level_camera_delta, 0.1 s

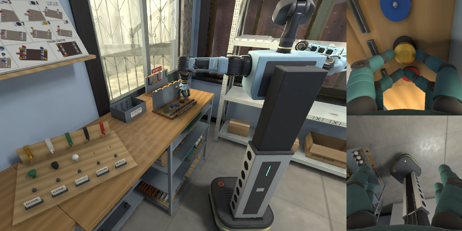R 850 405 1195, 0 100 0, 74 0 -67, 112, tips 19 -66 131, 19 66 131, -19 66 131, -19 -66 131. L 91 616 1302, 0 100 0, -65 0 76, 30, tips 18 24 131, 19 -22 131, -19 -7 126, -19 6 126. Base. Camera 676, 0 52 86, 100 0 0

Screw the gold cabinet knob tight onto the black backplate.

R500500501500500500500i500500500m500500500r500500500 L504502490500571499485t500487497i500521493m500503498r500496498 B500500500
